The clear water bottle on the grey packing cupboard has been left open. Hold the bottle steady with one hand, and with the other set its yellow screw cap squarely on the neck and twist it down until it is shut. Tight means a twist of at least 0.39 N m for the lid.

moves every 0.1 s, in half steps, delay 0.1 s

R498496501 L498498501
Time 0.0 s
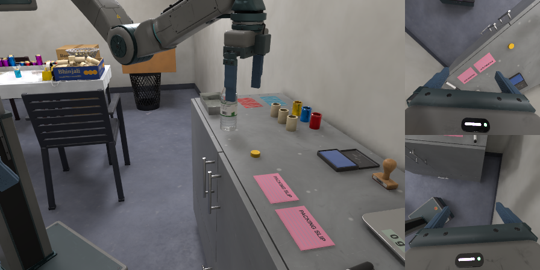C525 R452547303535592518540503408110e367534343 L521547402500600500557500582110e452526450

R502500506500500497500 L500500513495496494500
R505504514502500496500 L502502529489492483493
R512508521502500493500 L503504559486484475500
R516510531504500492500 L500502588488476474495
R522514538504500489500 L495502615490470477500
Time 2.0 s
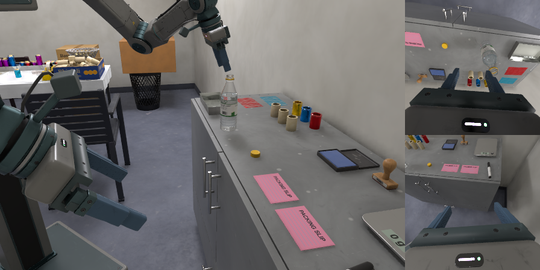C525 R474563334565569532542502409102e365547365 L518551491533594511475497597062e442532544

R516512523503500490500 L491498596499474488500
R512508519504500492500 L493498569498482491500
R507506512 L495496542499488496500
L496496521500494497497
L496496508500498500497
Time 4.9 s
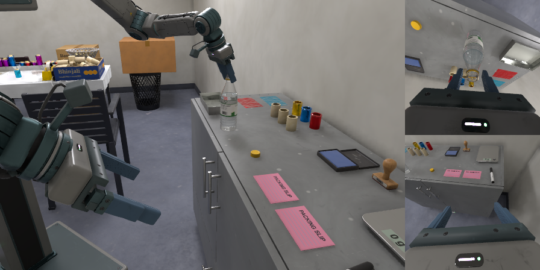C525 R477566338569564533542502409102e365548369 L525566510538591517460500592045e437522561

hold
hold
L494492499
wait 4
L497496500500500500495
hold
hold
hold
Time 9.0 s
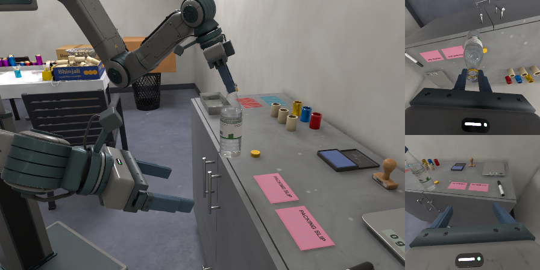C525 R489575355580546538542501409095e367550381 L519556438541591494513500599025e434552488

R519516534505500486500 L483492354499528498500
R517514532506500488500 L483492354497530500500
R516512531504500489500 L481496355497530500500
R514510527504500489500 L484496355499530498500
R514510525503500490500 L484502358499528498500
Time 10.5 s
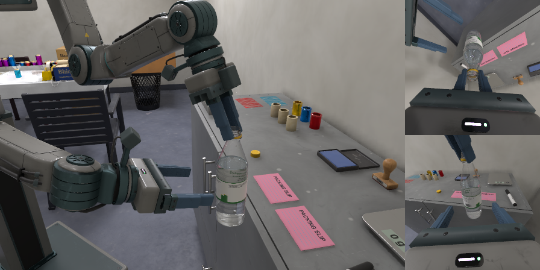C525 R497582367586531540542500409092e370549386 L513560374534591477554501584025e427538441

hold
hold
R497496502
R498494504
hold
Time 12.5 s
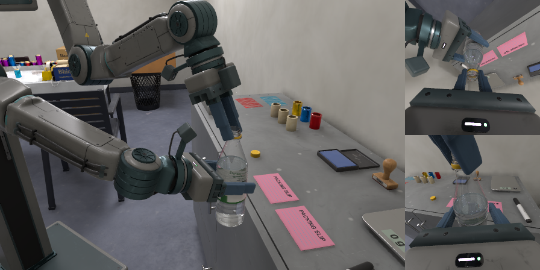C525 R519584377586531541543500410076e392531381 L513560374534591477554501584025e427538441

R496494501500500500496
hold
R496494501500500500496
hold
R494496502500500500496
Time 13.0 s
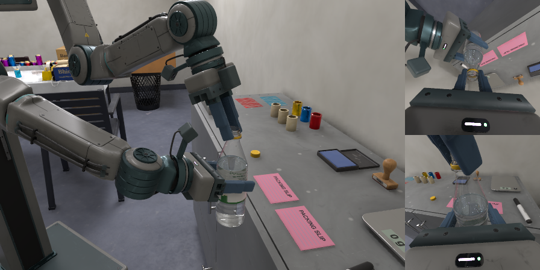C525 R519584377586531541543500410065e392531381 L513559374534591477554501584025e427538441

hold
R494494502500500500496 L497494502
hold
R496494501500500500496
hold
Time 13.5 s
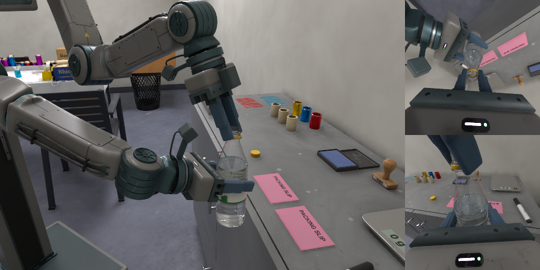C525 R519584377586531541543500410063e392531381 L513560374534591477554501584025e427538441

hold
R494494502500500500505 L497494502502500499500
hold
R494494502
hold
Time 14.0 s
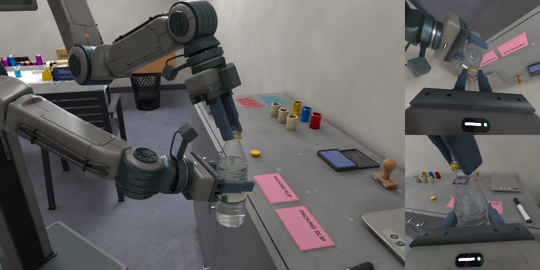C525 R519584377586531541543500410062e392531381 L513560374534591477554501584025e427538441

hold
L497496500500500497530
hold
hold
L497496502500500500500
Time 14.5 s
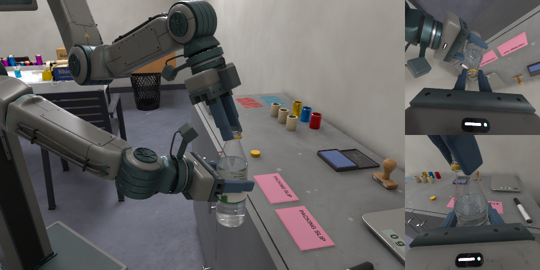C525 R519584377586531541543500410062e392531381 L513560374535591477554501584025e427538441

hold
hold
L492486503
L485464509
L480442523500498500500
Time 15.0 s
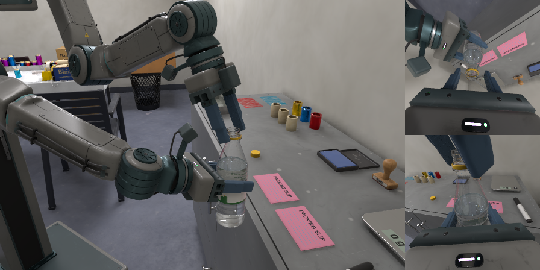C525 R519584377586531541543500410062e392531381 L513559375534591477554501584055e427538441

L477426543500492503500
L490432569499482506500
L509452597500470510500
L528480615501462514500
L540500626501456517500
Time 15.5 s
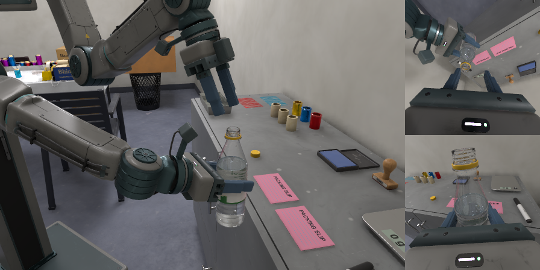C525 R519584377586531541543500410062e392531381 L511548384534592479547502588055e428539443

L544518625501454517500
L542534619501454517500
L540552611501454517500
L538566605499454518500
L539578599498454517500
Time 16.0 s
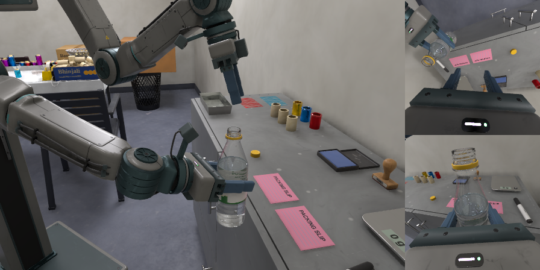C525 R519584377586531541543500410062e392531381 L520553407528596489518506598055e438542459

L539586599499454516500
L539588596501454517500
L539588596501454517500
L538588595501454517500
L538590595499454516500
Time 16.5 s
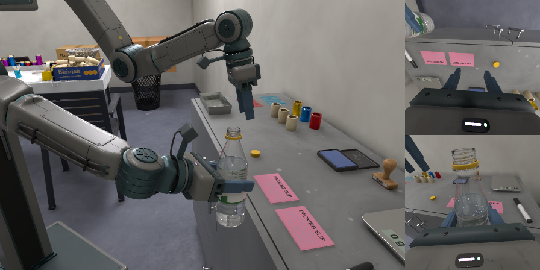C525 R519584377586531541543500410062e392531381 L529570427518598496486506599055e445543475

L537588593499452516500
L537588593499452516500
L534584590499456516500
L532578584498460514500
L527562570499466511500
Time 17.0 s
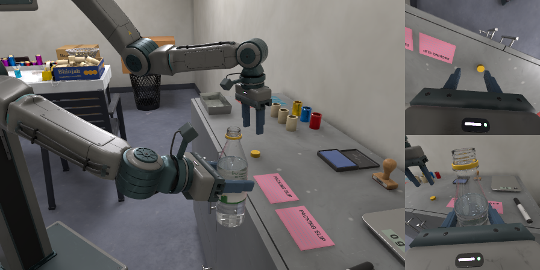C525 R519584377586531541543500410062e392531381 L537589445507600500454503589055e452540485

L519546554499474508500
L511528534499482506500
L503512518
L499502508
hold
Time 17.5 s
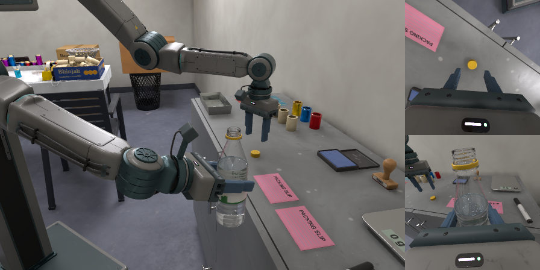C525 R519584377586531541543500410062e392531381 L541599455500600500439500580055e457536489

hold
hold
L497516500502500499496
L498536497502500499492
L496556495
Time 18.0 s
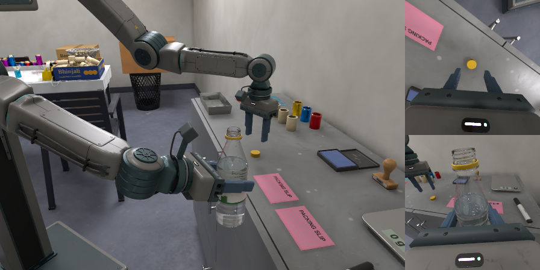C525 R519584377586531541543500410062e392531381 L542599456500600500439500579055e457536489

L496564495500500500490
L498560497
L498550497
L496532498
hold
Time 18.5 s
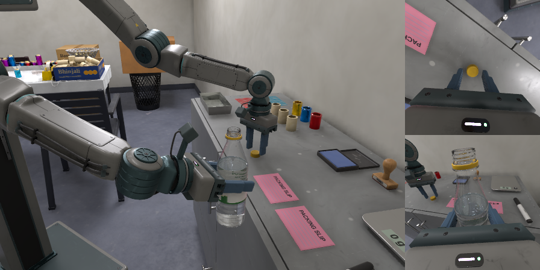C525 R519584377586531541543500410062e392531381 L542612455500600501439499579045e459533484

hold
hold
hold
hold
hold
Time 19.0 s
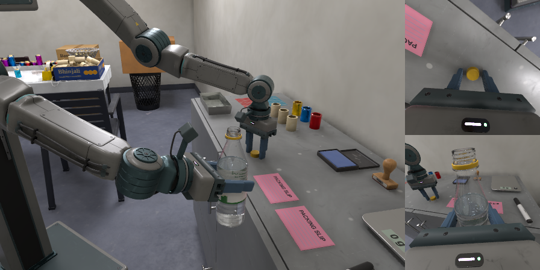C525 R519584377586531541543500410062e392531381 L542614455500600501439500579045e459533483

L496494501
hold
L494494502
hold
hold
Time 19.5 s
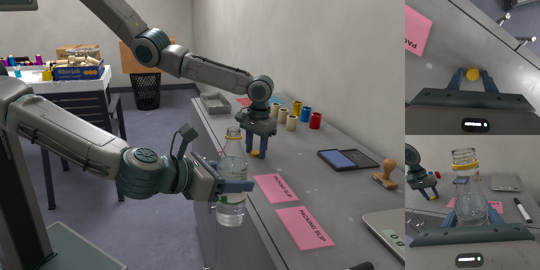C525 R519584377586531541543500410062e392531381 L542614455500600501439500579045e459533483

hold
L497494500500498500460
L497494500500498500460
L497494500500500500460
L496494501500500500463
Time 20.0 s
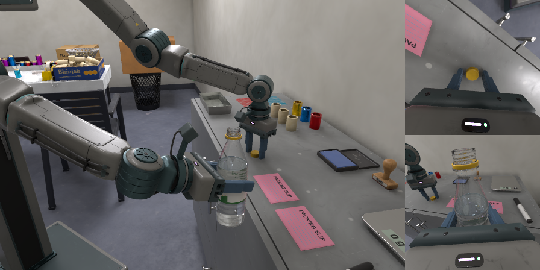C525 R519584377586531541543500410062e392531381 L542614455500600501439499579037e459533483

hold
hold
L494492499
L495470496499492498500
L493444491499482498500
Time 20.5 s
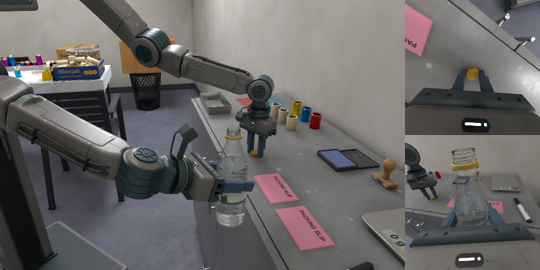C525 R519584377586531541543500410062e392531381 L542614455500600501438499579030e459533484

L488412479499470498500
L483390465500462500500
L476380446500456500500
L471380426500452500500
L464388411501450502500
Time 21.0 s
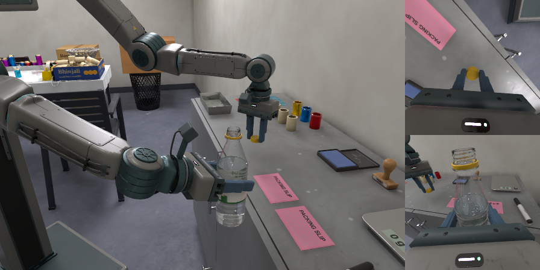C525 R519584377586531541543500410062e392531381 L539596449501600500422500563030e456536485

L461396401501450502500
L459400395500452500500
L459402392500452500500
L458402393500452500500
L458404393500452500500
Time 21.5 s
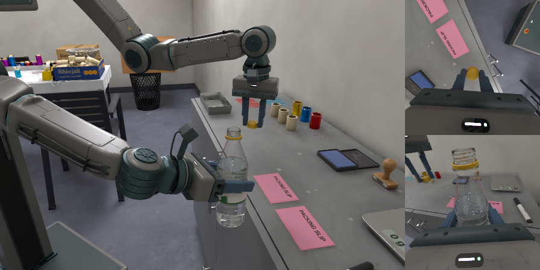C525 R519584377586531541543500410062e392531381 L532576429500600500406500534030e454536474

L458404393500452500500
L458406391500452500500
L457412386500452500500
L455420380499452498500
L452436376499450498500
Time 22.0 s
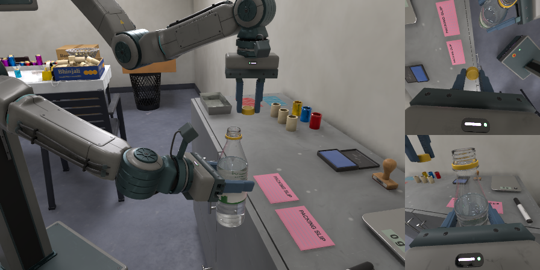C525 R519584377586531541543500410062e392531381 L525559407500600500400500501030e452530457

L451450371500450500500
L450466374500452500500
L454478379499456498500
L459490398499464498500
L467496422499472498500
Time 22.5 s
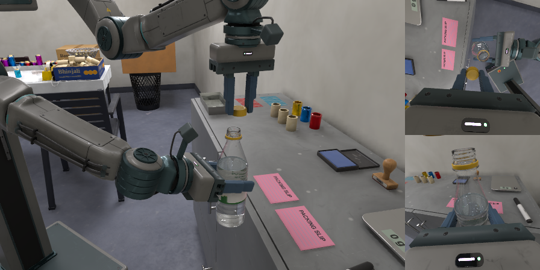C525 R519584377586531541543500410062e392531381 L516551382500600501405500468030e448521439

L479496453
hold
L495496494500496500500
hold
hold
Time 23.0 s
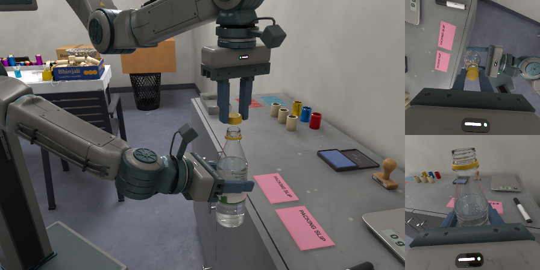C525 R519584377586531541543500410062e392531381 L513551374500600500409500459030e446517433

hold
L496496501
L496500501
L497506502
L497510502497500500500
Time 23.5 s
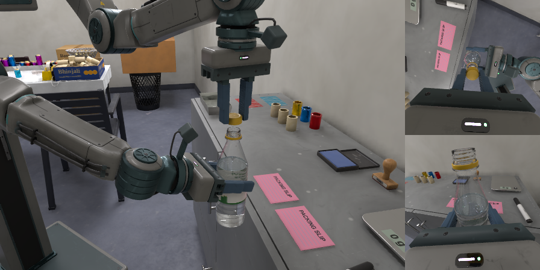C525 R519584377586531541543500410062e392531381 L513551374500600500409500459030e446517433

L497512502
L497512502
L497512502
L497512502
L496510501
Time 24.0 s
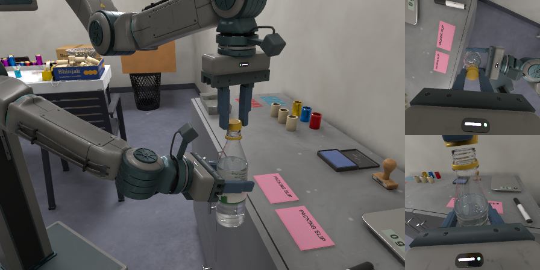C525 R519584377586531541543500410062e392531381 L513555374500600499409500459030e446518433

L496510501
L496508501
L497508502
L497506502
hold
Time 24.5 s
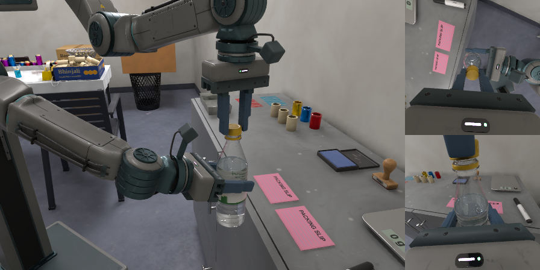C525 R519584377586531541543500410062e392531381 L513557374500600499409500459030e445518434

R496494501 L496496501
hold
hold
hold
hold
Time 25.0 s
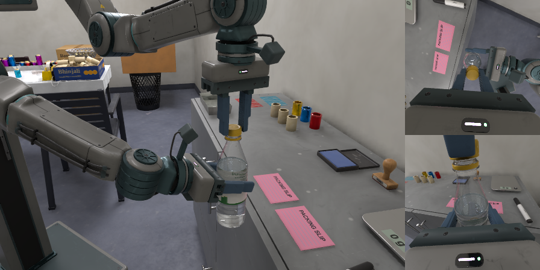C525 R519584377586531541543499410062e392531381 L513557374500600499409500459030e445518434

L497494502
L497494502500504500500
L497494502500524500500
L497496502500550500500
L497496502500584500500
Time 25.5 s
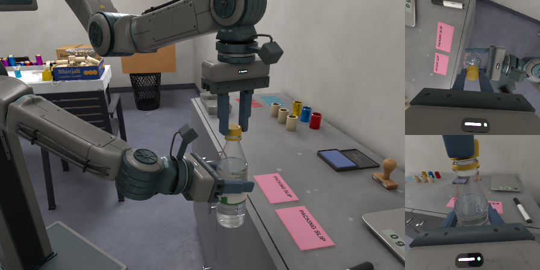C525 R519584377586531541543499410062e392531381 L513557374500600499406500465030e445518434

L497496502500614500500
L497496502500632500500
L496496501500642500500
L496496501500644500500
L496494501500646500500
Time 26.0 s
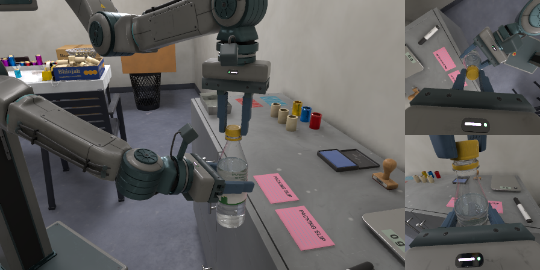C525 R519585377586531541543499410062e392531381 L513557374500600499410500543030e446518434

L494494502500646500500
R494492502 L494494502500646500500
L494496502500646500500
L497496502501646502500
L497496502501646502500
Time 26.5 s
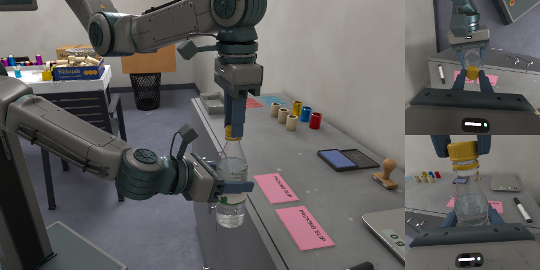C525 R519584377586531541543500410062e392531381 L513557374500600499487501599030e445518434

L497496502501646502500
L496496501500646500500
L496496501500648500500
L494496502500648500500
L494496502502648499500
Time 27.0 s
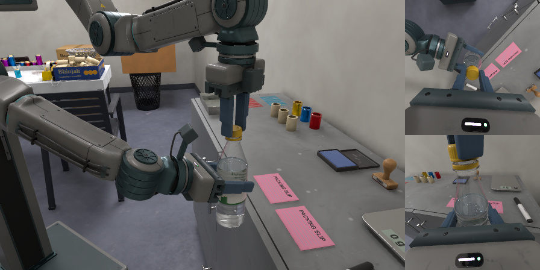C525 R519584377586531541543500410062e392531381 L513558374500600500577500564030e446518434

L496496501502646499500
L497496502503644500500
L497496502503640500500
L497496502500634500500
L497496502500620500500
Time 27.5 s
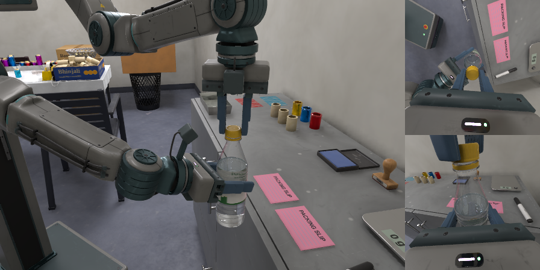C525 R519584377586531541543500410062e392531381 L513558374500600500596500471030e445518434

L497496502500604500500
L496496501502586499500
L496496501502570499500
L496496501502554499500
L496496501500542500500
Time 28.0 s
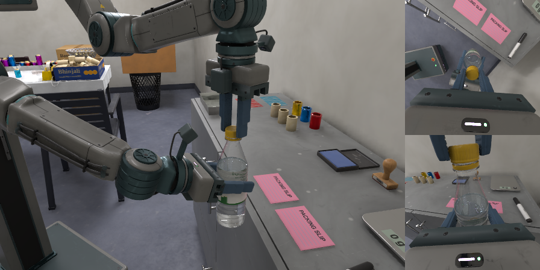C525 R519584377586531540542500409062e392531381 L513558374501600500560500420030e445518434

hold
hold
hold
hold
hold
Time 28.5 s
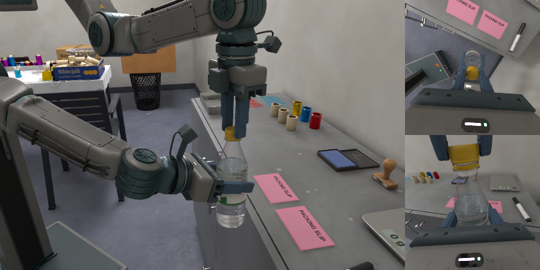C525 R519585377587531539541500409062e392531382 L513558374501600500549500413030e445518434

R492492503500496500538
hold
hold
hold
L497494502
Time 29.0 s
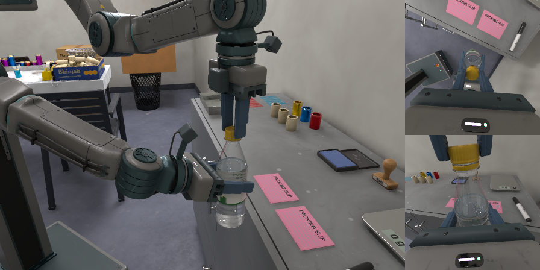C525 R519584377587531539542500409074e392532382 L513558374500600500548500412030e445518434

hold
R492496499 L497492502
R475494491
R454494483
R427496471
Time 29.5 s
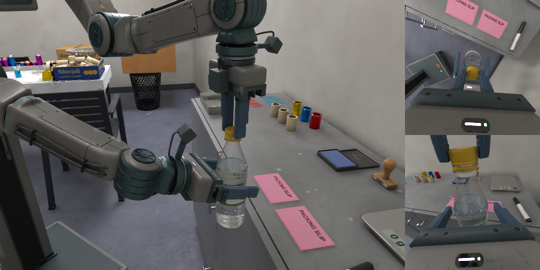C525 R518584376586531541543500410100e391532382 L513558374500600500547500412030e445519434

R405494462 L496492505
R396496457 L496488524500496500500
R397496458 L500484548500490500500
R415496465 L503478582500484500500
R434496473 L508476608500478500500
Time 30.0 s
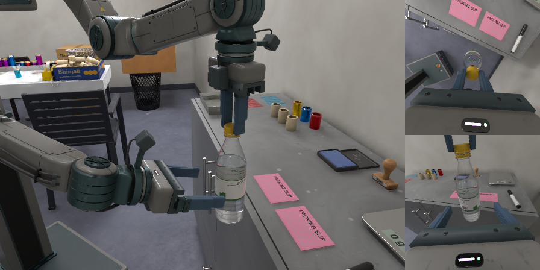C525 R500584368586531540543500410100e375546386 L513557378500600500550500413030e445520435

R459496486 L510476627496474495500
L513478634493472491500
L513482637490470487500
L513488637488470484500
L514492639487470487500
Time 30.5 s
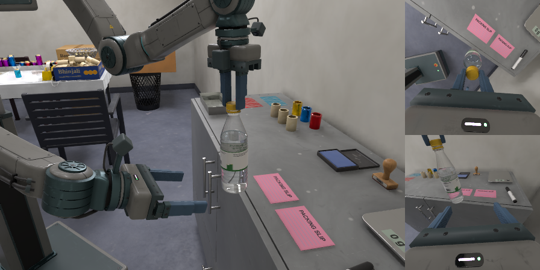C525 R494584366586531541543500410100e367550386 L516554403506600496565493424030e445533451

L512494640487472490500
L509494639486472495500
R497496500 L508494641487472500500
L506492642491472505500
L505492643495472506500
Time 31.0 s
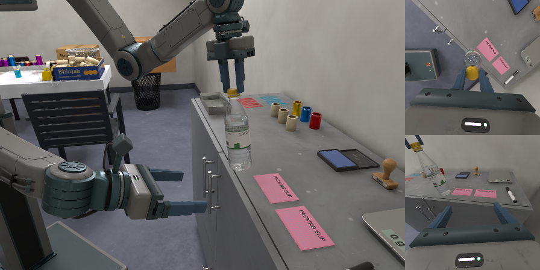C525 R494584366586531541543500410100e367550386 L519554431512599489578484440030e446543478

L503492642499472508500
L503492642502470509500
L503490642505470509500
L502490643509470511500
L503490644511470511500
